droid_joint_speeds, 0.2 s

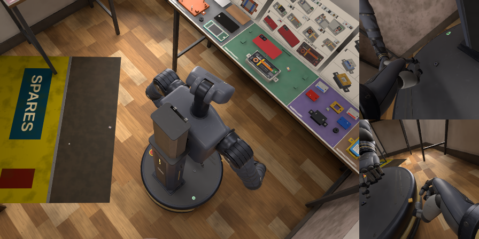R joints 10 25 -45 41 113 -67 -78, 248 -163 278, -60 45 -66, 58 82 4, 10, tips 17 29 106, 18 65 108, 7 43 75, -10 40 66, -21 39 60. L joints 4 28 -88 85 22 -9 -19, 102 -29 290, 1 -20 -98, -3 98 -20, 0, tips 32 -78 94, 29 -110 121, 5 -40 64, -10 -38 58, -22 -37 55. Torso joints 443. Base. Camera -400 -314 2164, 29 27 -92, 74 -67 4

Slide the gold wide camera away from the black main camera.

[0.01, 0.01, 0.01, 0.02, 0.00, -0.01, 0.04, 0.90, 0.000, 0.000, 0.000, 0.000, 0.000, 0.000, 0.000, 0.000, 0.000, 0.000, 0.000, 0.000, 0.000, 0.000, 0.000, 0.71, -0.29, -0.49, -0.34, 0.49, 0.10, 0.15, 1.00, 0.000, 0.000, 0.000, 0.000, 0.000, 0.000, 0.000, 0.000, 0.000, 0.000, 0.000, 0.000, 0.000, 0.000, 0.000, 0.000, 0.000, 0.000, 0.00]
